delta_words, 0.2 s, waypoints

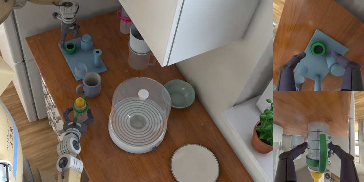R -104 1475 859, 9 38 92, -100 0 10, 52, tips 0 -37 146, 0 32 146. L -176 1466 1224, -1 100 0, 50 1 87, 72, tips 0 44 146, 0 -44 147. Base. Camera 1537, 8 83 55, 100 -9 0

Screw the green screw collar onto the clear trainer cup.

R down 1 tipaway 0 close 15t500519496i500475493 L left 2 down 10 near 1 tipaway 0 open 1t500500500i500500500 B500500500
